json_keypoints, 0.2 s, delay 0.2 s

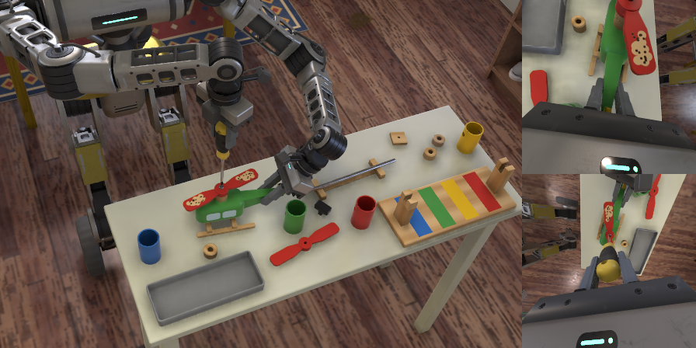R 423 127 295, 0 -1 -100, 91 41 0, 33. L 438 229 64, -8 -64 -77, -99 12 0, 21. Base. Camera 1232 -174 1308, -55 27 -79, 36 93 7
{"right": {"points": [423.1, 127.2, 414.9, 399.3, 115.9, 294.9, 447.4, 137.2, 294.9]}, "left": {"points": [447.8, 305.1, 155.8, 417.5, 231.1, 64.0, 458.4, 226.0, 63.8]}, "base": [0.0, 0.0, 0.000]}

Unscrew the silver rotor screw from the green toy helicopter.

{"right": {"points": [423.8, 127.5, 415.2, 404.7, 136.0, 295.1, 443.6, 118.5, 295.3]}, "left": {"points": [447.6, 305.2, 155.8, 427.8, 229.8, 64.0, 447.7, 227.4, 63.9]}, "base": [-0.1, 0.0, 0.000]}
